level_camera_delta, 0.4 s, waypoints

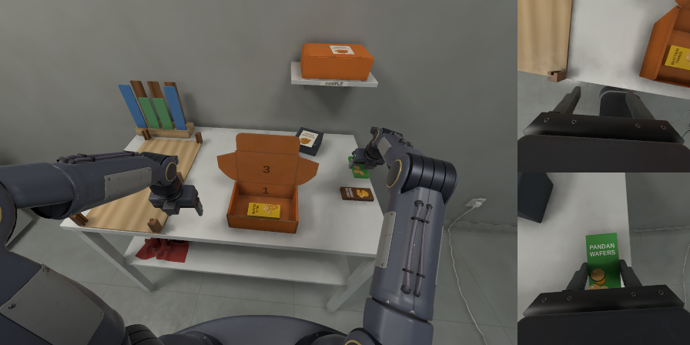R 422 620 653, 3 91 42, 100 0 -8, 56. L -226 546 374, 0 98 18, 100 0 -1, 84. Base. Head 0 45. Camera 688, 0 71 70, 100 0 0

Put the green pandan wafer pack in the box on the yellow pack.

R479383468500485500497 L500500500 B500500500 E501500
